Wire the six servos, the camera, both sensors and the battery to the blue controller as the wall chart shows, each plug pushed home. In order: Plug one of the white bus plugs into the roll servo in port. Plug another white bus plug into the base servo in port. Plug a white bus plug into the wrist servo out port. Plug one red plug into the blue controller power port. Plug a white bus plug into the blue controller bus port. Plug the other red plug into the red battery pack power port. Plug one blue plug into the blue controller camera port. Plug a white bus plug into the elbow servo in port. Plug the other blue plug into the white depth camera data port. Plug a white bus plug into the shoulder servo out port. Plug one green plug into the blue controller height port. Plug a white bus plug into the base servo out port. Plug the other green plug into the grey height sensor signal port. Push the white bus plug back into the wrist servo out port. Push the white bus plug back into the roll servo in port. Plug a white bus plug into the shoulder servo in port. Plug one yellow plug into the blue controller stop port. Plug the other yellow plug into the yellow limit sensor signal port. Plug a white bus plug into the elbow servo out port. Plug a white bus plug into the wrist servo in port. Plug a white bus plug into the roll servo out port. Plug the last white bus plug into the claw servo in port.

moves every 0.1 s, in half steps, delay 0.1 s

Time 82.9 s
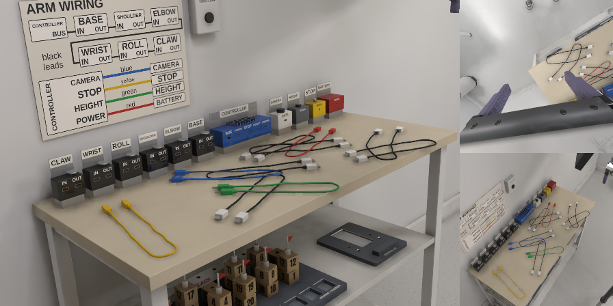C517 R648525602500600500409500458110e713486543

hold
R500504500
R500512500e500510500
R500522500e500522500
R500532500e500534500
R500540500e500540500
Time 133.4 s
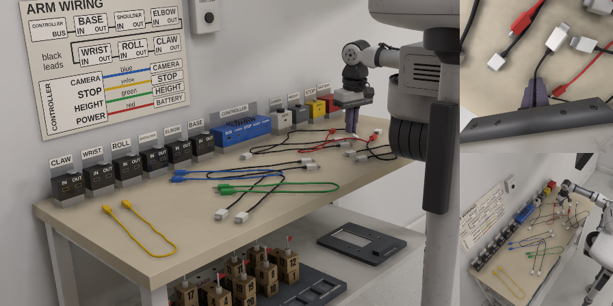C517 R581610641495600509413500451003e646562570

R495458512500490500500
R477458497500480500500
R461474483500464500500e486488510
R451492475500448500500e488498509
R446502472500440500500e486506512
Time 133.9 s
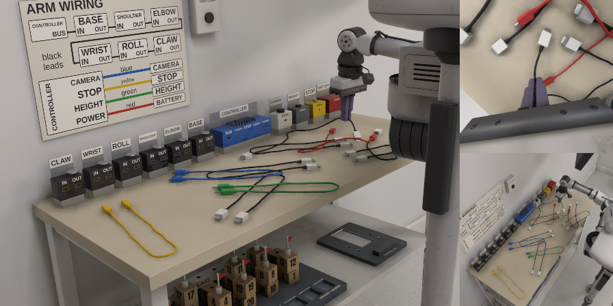C517 R576601640494600508425500434003e642558572

R447506470500440500500e488512511
R455518474500448500500e488514511
R464530480498458500500
R481536488498476500500
R493532496
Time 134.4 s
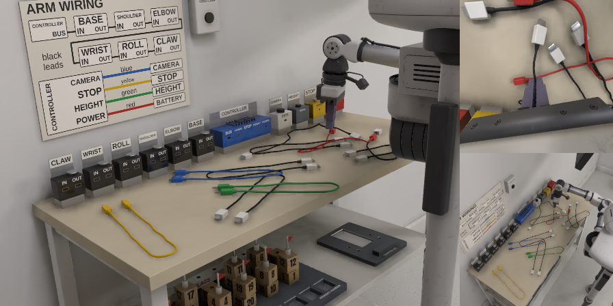C517 R564606634491600503464500407003e639561575

R500518500
hold
R500500500
hold
hold
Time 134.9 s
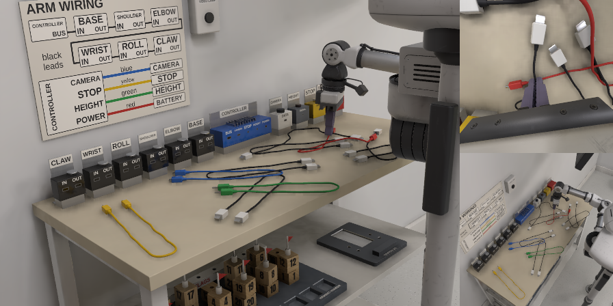C517 R563609633491600503465500406003e639564576

hold
R500500500500500500522
hold
hold
hold
hold
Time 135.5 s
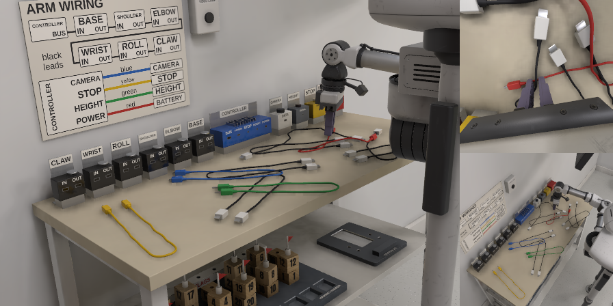C517 R563609633491600503465500406019e639564576

hold
hold
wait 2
R500490500
R500474500
R493460496500494502500
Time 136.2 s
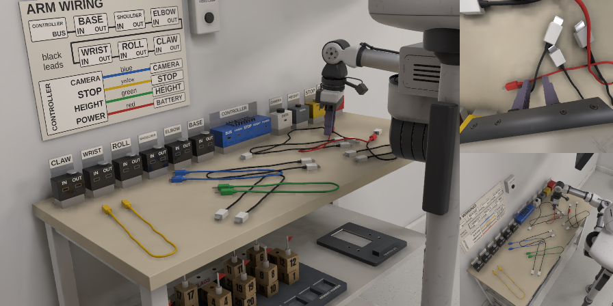C517 R563607633491600503465500406025e639564576

R478452487500486502500e492474502
R454460472500476502500e483476508
R430472457500466502500e471486517
R417484448501458504500e462498523
R413490445501452504500e461502524
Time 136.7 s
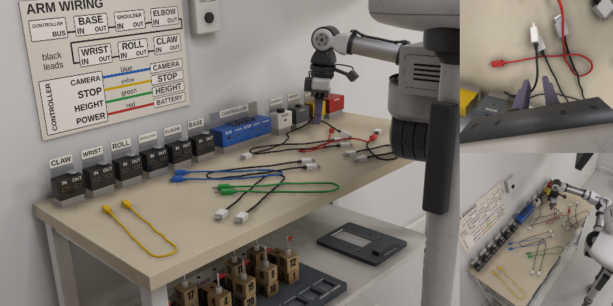C517 R552597626488599502486500401025e635559578

R413494445499448504500e453508528
R411496447499446504500e447510529
R411496445498446507500e443508528
R413496445498446507500e440502525
R413496447499448504500
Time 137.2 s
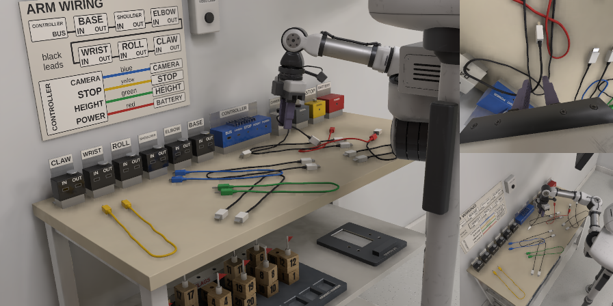C517 R528596610485599494535500406025e621560585

R413496445499452504500
R416502448497458503500
R423512453497466503500e432506516
R442524465499478502500
R470530478500488502500
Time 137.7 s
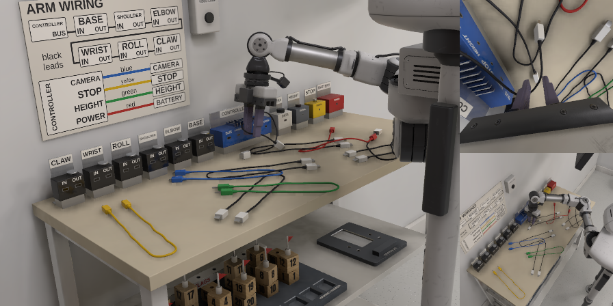C517 R506597596486598486569500427025e602562591

R488524493
hold
R500502500500500500500
hold
hold
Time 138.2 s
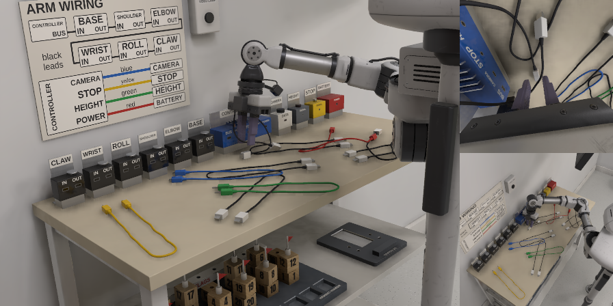C517 R503601595486598486571500430025e599564591

hold
hold
R500500500500500500490
R500500500500500500490
R500500500500500500490
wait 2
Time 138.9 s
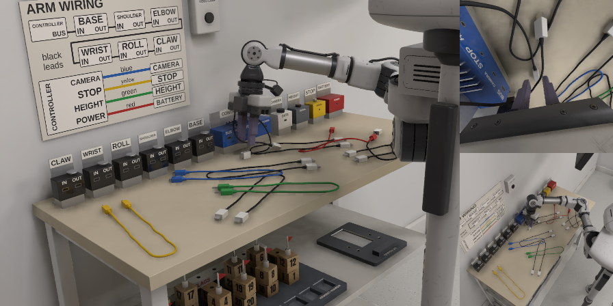C517 R503601595486598486571500430018e599564591

R500500500500500500492
R500500500500500500492
R500500500500500500492
hold
hold
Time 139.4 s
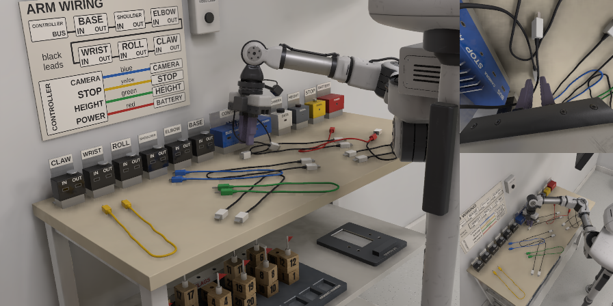C517 R503601595486598486571500430013e599564591

hold
R500500500500500500495
hold
hold
hold
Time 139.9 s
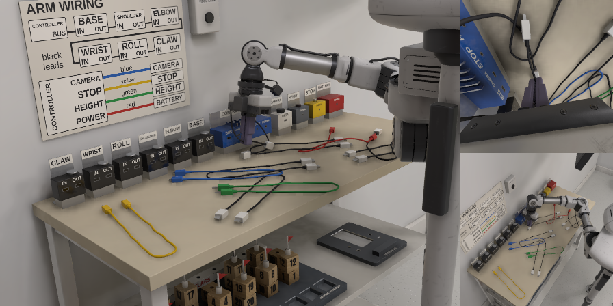C517 R503601595486598486571500430003e599564591

hold
hold
hold
R503496497
R518480489
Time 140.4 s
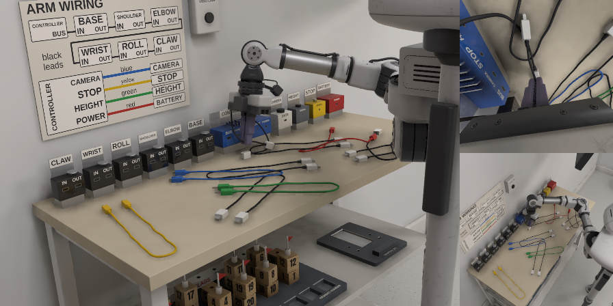C517 R503601595486598486571500430003e599564591

R536466485
R554464493500502500500e545480489
R566470511500504498500
R571482528501506496500
R570494541503508495500e553496483
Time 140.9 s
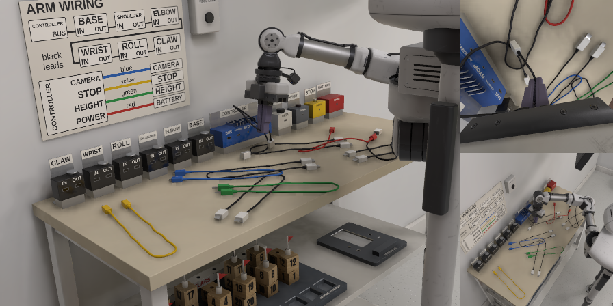C517 R516593595486598487570500428003e609561589

R569500547505508495500e553494481
R569502549505510495500e549490480
R568502550505512495500e548472476
R568502550504512493500e545468475
R569500549504512493500e538480478
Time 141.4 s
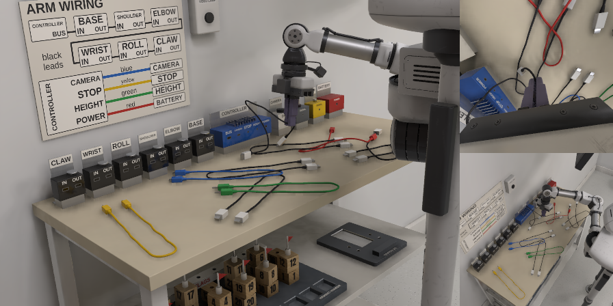C517 R535593608490599492562500422003e623558584

R569502549504512493500e533492482
R567500548505514495500e531494482
R567500548505512495500e529498483
R569502547504512493500e525496484
R567506548504512493500e523496484
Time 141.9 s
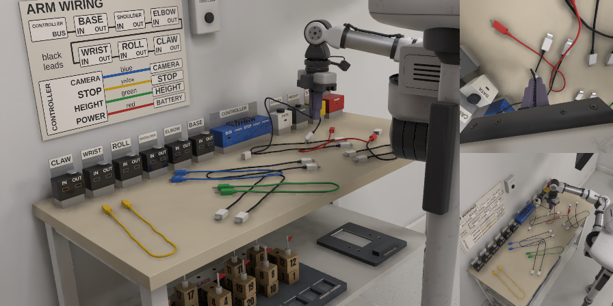C517 R554593621495600497553500415003e632555579

R565514546502510493500e520500487
R557530542503508495500
R540550531503508495500
R525562519
R513552509
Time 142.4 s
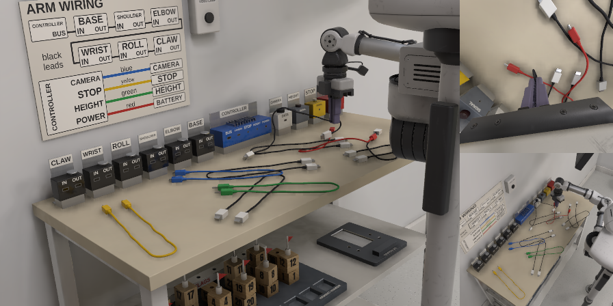C517 R568602632500600499545500411003e637558576

R505536505
R500518502e500500500
Re500498500
hold
hold
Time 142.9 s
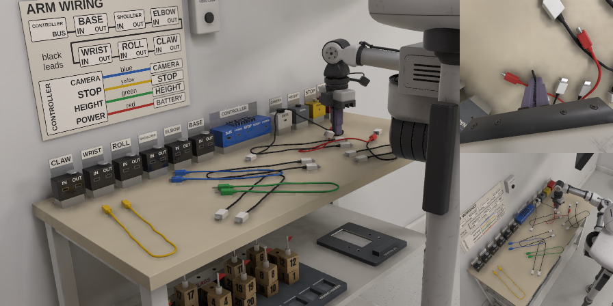C517 R569608633500600500545500411003e638561576

hold
hold
R504476501
R509452502499498502500
R515436503497496505500e502472493
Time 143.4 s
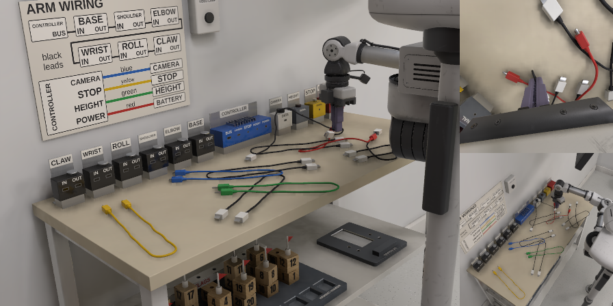C517 R570605633499600500545500411003e638561576

R520432505498496507500e504466491
R529436509498496507500e506452484
R540442513497494505500e508452482
R551452516497494505500e510470483
R556462517497494505500
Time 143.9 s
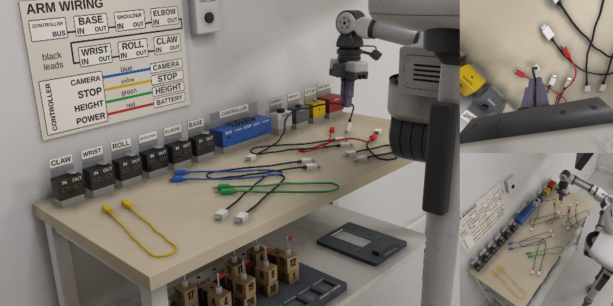C517 R578588636494600497550500413003e640551572

R551474516497496505500
R540484513
R520492507
R507498502500500500500
hold
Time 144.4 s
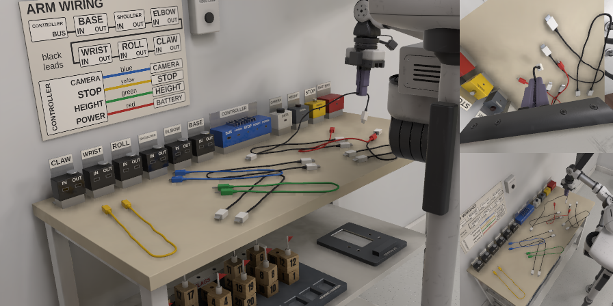C517 R588583639491600495552500414003e642549570

hold
hold
hold
hold
R500512500506500490500
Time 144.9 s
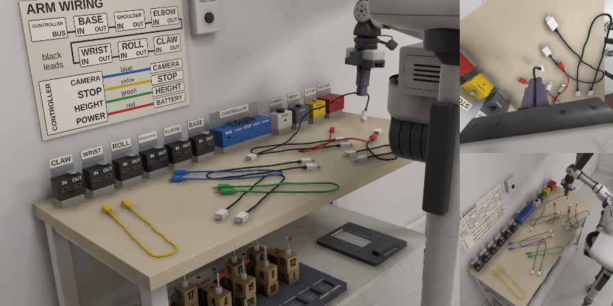C517 R588583639491599495552500414003e642549570

R500526500512500481500
R498532500516500473500e497480497
R499532502517500469500
R500532500516500472500
R498530499513500476500
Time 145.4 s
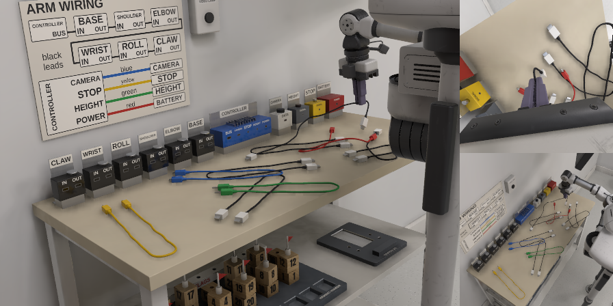C517 R588590639513599508552500414003e642546569

R482522492
R463514484502502500500
R454514480497504505500
R454518478496504507500e488506511
R456524480496504509500
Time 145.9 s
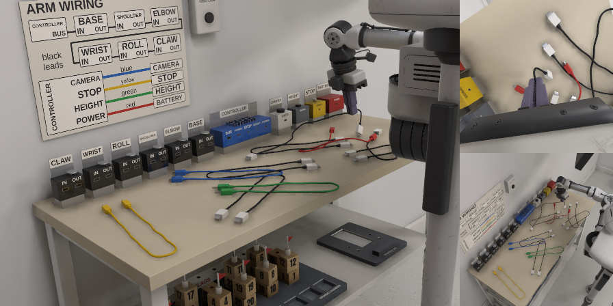C517 R580596636518598510550500413003e639547572

R461530483496504509500
R466538486494504508500
R469542489496504507500
R473536492
R482530494499502504500
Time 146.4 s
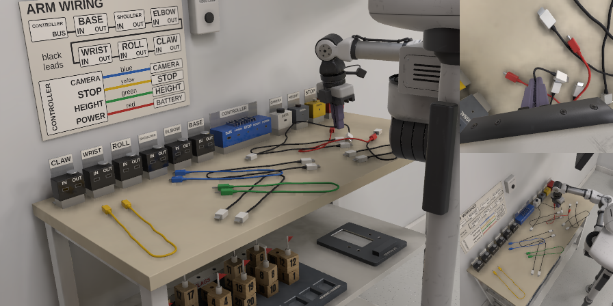C517 R570605632512599506547500412003e637552575

R491516496e499504502
hold
hold
hold
R500502500500500500521
hold
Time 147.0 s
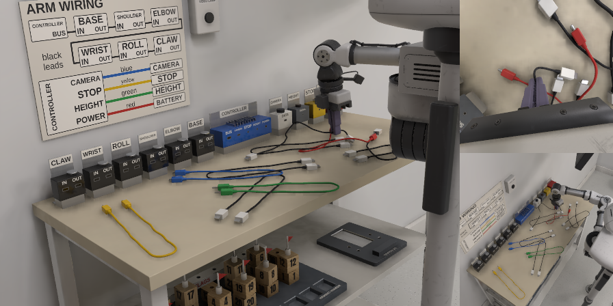C517 R568608631510599506546500411003e636554576

R500500500
hold
hold
hold
hold
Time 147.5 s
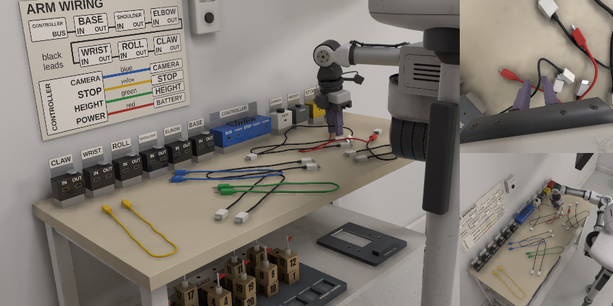C517 R568608631510599506546500411024e636554576

hold
R500498500
R500482500
R500464500
R500452500
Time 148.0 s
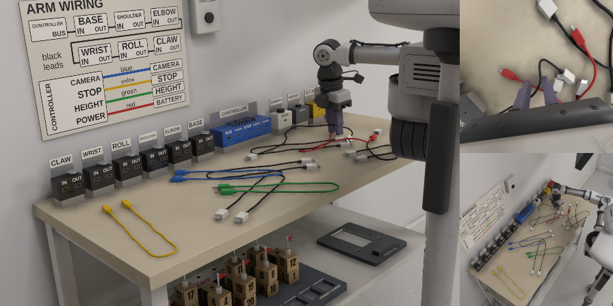C517 R568607631510599506546500411024e636553576

R500448500
R498450500e493472496
R500458500e493474496
R500474500
hold
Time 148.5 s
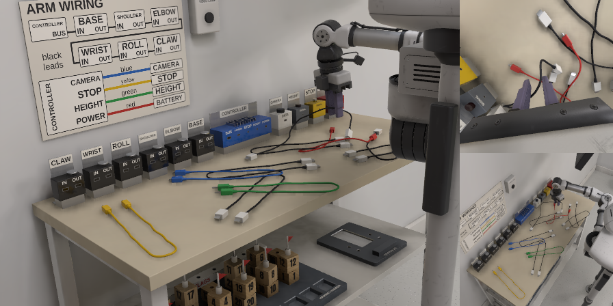C517 R568594631510599506546500411024e635547575

hold
hold
R478500487499498502500
R454500472497494505500
R432502459495490505500e480500513
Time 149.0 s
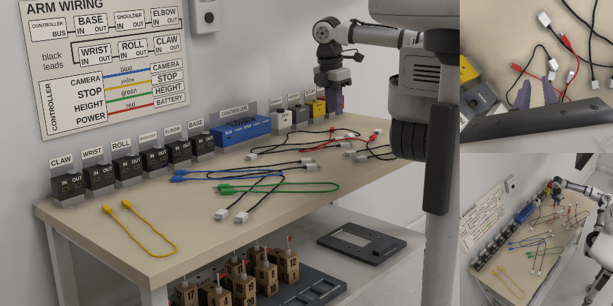C517 R567593630510599505547500412024e634547575

R420502451496488507500e473500517
R413502447495486512500e470506520
R411504447493484512500e466512523
R413504447491484513500e462514523
R413504447489482513500e461516524
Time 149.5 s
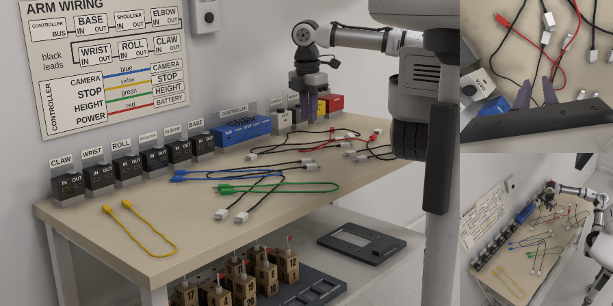C517 R545593617501600501557500418024e627548580

R414502449489482513500e458514522
R414502449491482513500
R413504447491484513500
R413506447490486511500e444516522
R420512451492488508500e445510518
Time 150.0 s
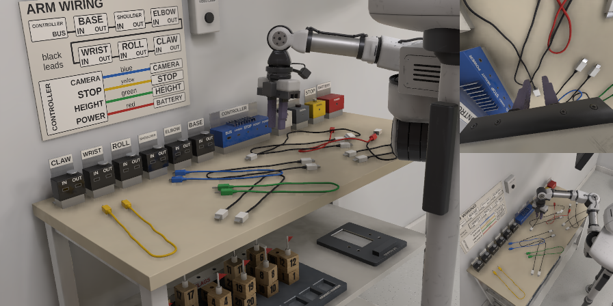C517 R522594602491599491570500428024e614553586

R432522459493490506500e452518516
R455530474497494505500e472522511
R478530487499498502500e485514506
R493518496
hold
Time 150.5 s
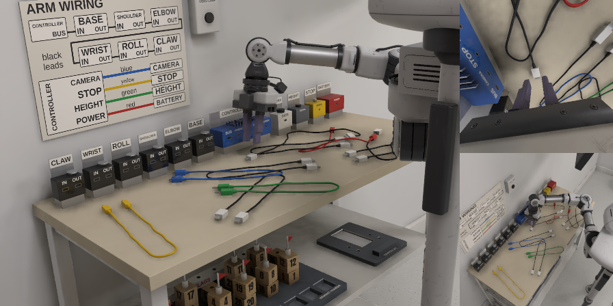C517 R507600592487598485575500434024e603556590

hold
R500500500
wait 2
R502524500500500500506
R502544501
R500546502
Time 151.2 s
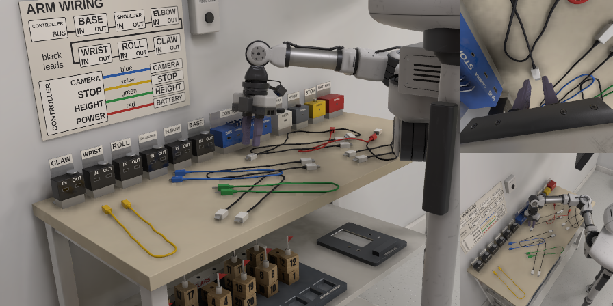C517 R506603592487598485575500434024e603558590

R502536500
R502518500
R500506500
hold
hold
hold
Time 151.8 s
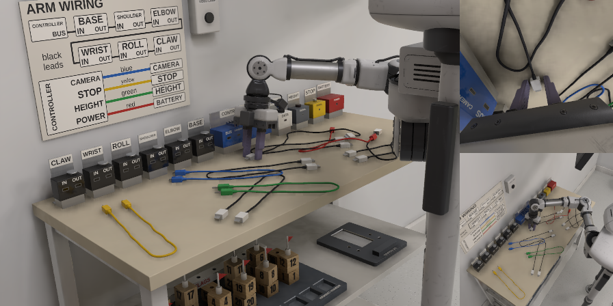C517 R507610592487598485575500434030e604563590

hold
R500502500500500500471
hold
hold
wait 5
R500488500
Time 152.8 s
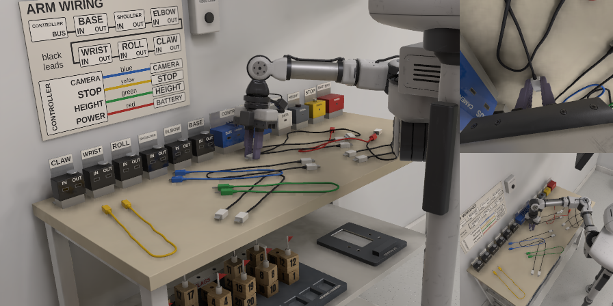C517 R507610592487598485575500434017e604563590

R500464500500502500500e501476498
R497436497500510500500e495456495
R494416493500522500500e496450493
R478418485500532500500e484452494
R454436470500540500500e464448494
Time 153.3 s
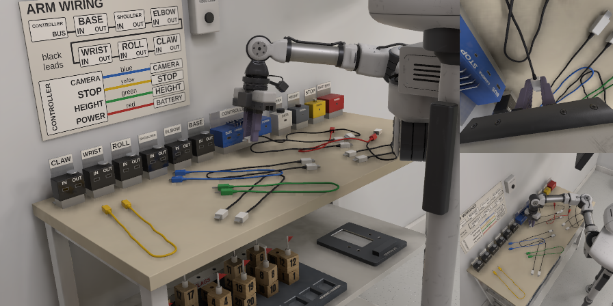C517 R506595591485598487566500425017e603555589

R436462456500544500500e450454496
R426484450500548500500e443460495
R421496447500550500500e437466495
R419498447500552502500
R421500447500556502500e425494497
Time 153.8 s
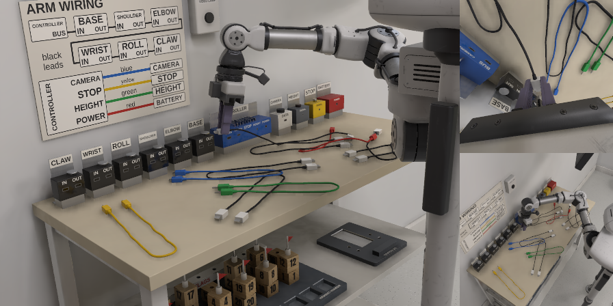C517 R487588578481598495528500404017e590543588

R425500444500556502500e419500495
R424500442500556500500e414506492
R426500440500556500500
R429502437500556502500e410500478
R431500436500554502500e409508475
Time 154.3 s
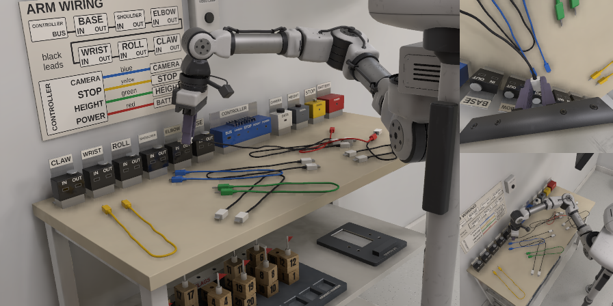C517 R466588562481598505475500403017e566541585

R431500434500550502500e409498464
R429502435500546500500e411486454
R429508437500542502500e414488449
R432520440500538502500e420500449
R445538460500530502500e437512462
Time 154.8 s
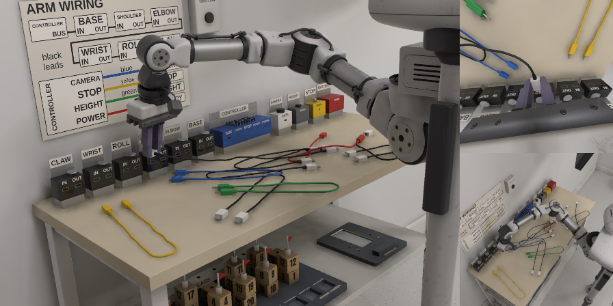C517 R447590545485598513436500423017e542540574

R466554488500518500500
R480550509498508500500
R483530516
R487510515500500502500
hold
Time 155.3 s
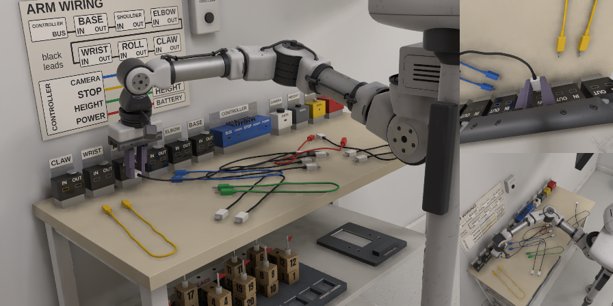C517 R439600543486598514427500432017e531545569

hold
hold
R500500500
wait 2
R496502507498502499500
R493504514496502499500
R493504514498502499500
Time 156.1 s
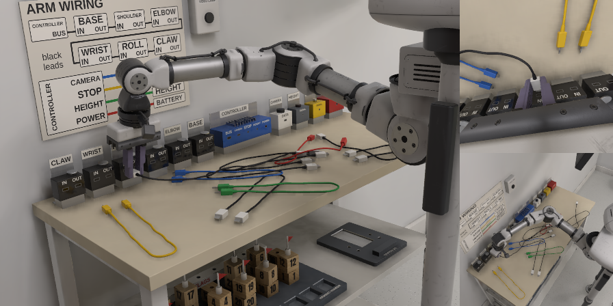C517 R438601545487598514427499432017e531546569

R492500510
R492498508
R492500510
R489500513
R483500516
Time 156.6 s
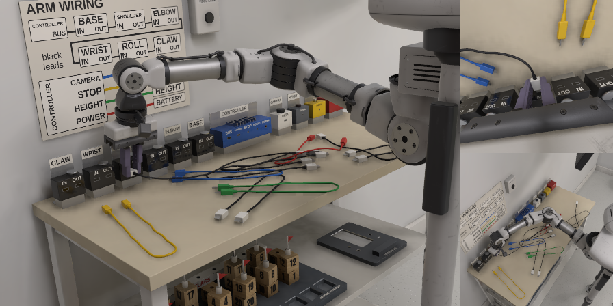C517 R436601548487598513426500432017e530547568

R485500516
R487500515
R497500505e502492500
R502500500e507490502
R501500498
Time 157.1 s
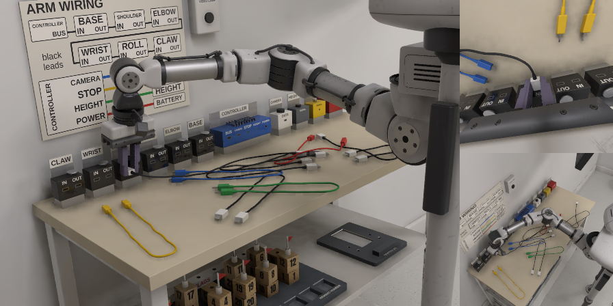C517 R435601549488598513426500432017e529548567

hold
hold
R502500500498500500510
R502500500498500500509
hold
hold
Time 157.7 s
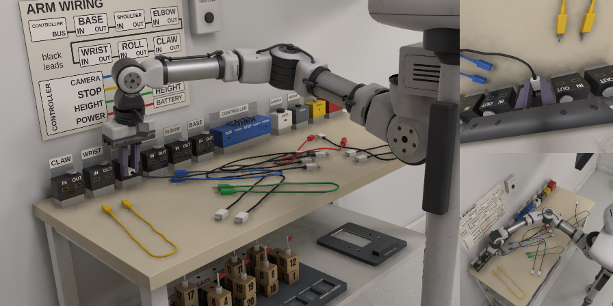C517 R435601549486598513426499432017e529547568

hold
hold
R501486498
R505460495
R517444496502504500500
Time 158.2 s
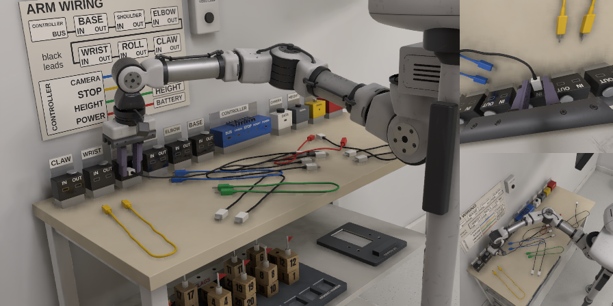C517 R435600549487598513426499432026e530547568

R535444500500508500500e527466508
R556458511500518500500e546464520
R576478527500530500500
R589496536500538498500e567504546
R590504542500546498500e569512545
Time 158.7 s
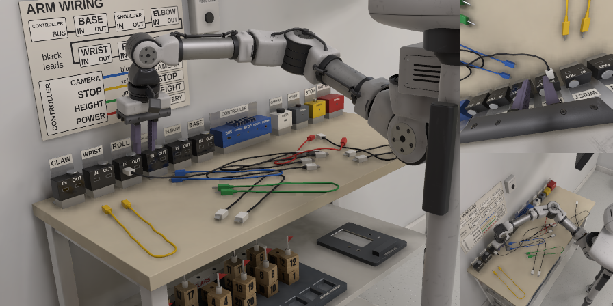C517 R447588551488598515418499443026e539539572

R590508540500550498500e571500536
R592508540500554498500e573490528
R590506540500558498500e574488523
R590506540500560500500e572484518
R589506538502560500500
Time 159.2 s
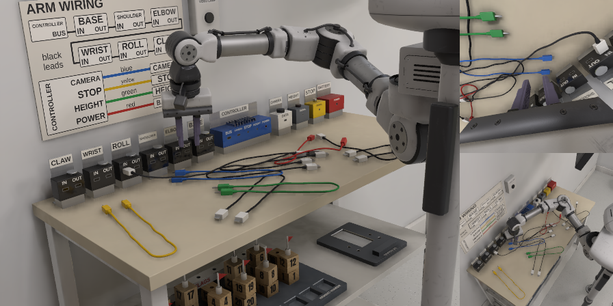C517 R472589562497598518401499488026e559539582

R589508538500562498500
R588508540500562498500
R588508540500562498500e575486503
R589506538500560498500
R589506538500560498500
